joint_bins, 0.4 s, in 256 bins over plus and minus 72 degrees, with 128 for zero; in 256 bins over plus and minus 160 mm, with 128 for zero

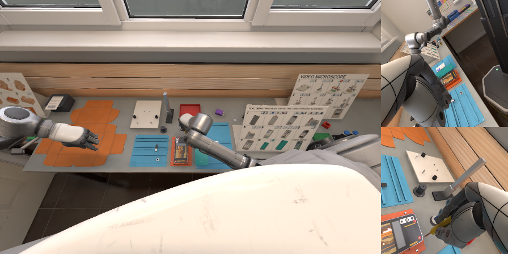R joints 3 20 -41 115 -3 -71 27, 490 -115 133, 3 -4 -100, 94 34 2, 4, tips 17 38 134, 26 59 135, 8 58 135, -11 38 70. L joints 53 78 -88 96 -38 57 67, 451 300 273, -6 -16 -98, 31 94 -17, 0, tips 23 -48 87, 19 -52 135, 6 -47 80, -11 -44 71. Torso joints 910. Base. Head -18 60. Camera 118 -20 829, 47 -16 -87, -31 -95 0

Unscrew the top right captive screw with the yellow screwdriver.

125 119 129 121 109 122 146 0 128 128 128 128 128 128 128 128 128 128 128 128 128 128 128 128 128 128 128 0 128 128 128 128 128 128 128 128 128 128 128 128 128 128 128 128 128 128
